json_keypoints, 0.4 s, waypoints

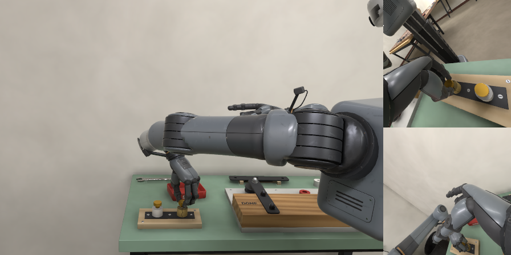R 484 66 357, 37 92 -16, 93 -37 0, 71, tips 17 -13 122, 29 105 124, 6 44 75, -13 40 67. L 557 204 72, 2 -1 -100, 98 22 1, 17, tips 16 -30 123, 25 -65 125, 6 -62 124, -13 -42 58. Base. Camera -294 729 571, 82 -52 -25, -53 -85 5
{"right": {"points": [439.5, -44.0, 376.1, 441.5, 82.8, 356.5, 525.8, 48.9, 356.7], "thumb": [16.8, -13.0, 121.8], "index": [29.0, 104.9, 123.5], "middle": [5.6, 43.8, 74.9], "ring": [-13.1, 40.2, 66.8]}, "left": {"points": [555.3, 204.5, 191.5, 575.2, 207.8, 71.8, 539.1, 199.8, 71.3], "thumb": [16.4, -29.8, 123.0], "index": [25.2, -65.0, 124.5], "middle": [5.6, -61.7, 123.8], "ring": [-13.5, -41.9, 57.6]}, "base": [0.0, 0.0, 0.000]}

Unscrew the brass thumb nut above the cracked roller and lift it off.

{"right": {"points": [438.8, -42.8, 376.1, 440.8, 83.9, 356.5, 525.1, 50.1, 356.7], "thumb": [16.8, -12.7, 121.9], "index": [29.1, 105.9, 123.5], "middle": [5.6, 43.4, 75.1], "ring": [-12.9, 40.2, 66.7]}, "left": {"points": [552.7, 205.3, 193.5, 560.2, 214.2, 73.6, 550.7, 195.5, 73.5], "thumb": [22.2, -65.3, 106.3], "index": [23.1, -44.8, 117.0], "middle": [5.6, -46.6, 116.1], "ring": [-13.4, -42.6, 56.3]}, "base": [0.0, 0.0, 0.001]}
